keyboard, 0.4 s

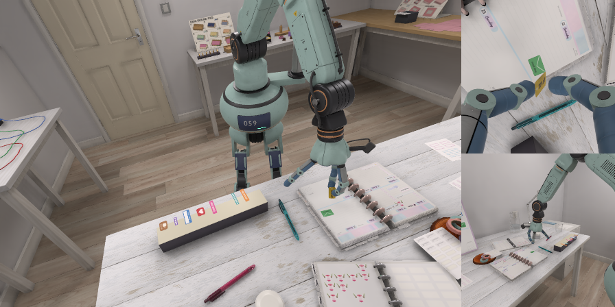R 206 494 428, 4 98 -22, -64 -14 -76, 81, tips 0 -12 147, 18 10 147, -98 56 127. Base. Camera 1353, -9 62 78, 99 14 0

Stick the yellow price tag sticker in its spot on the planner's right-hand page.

> d25 f13 s8 i6 e22 l3
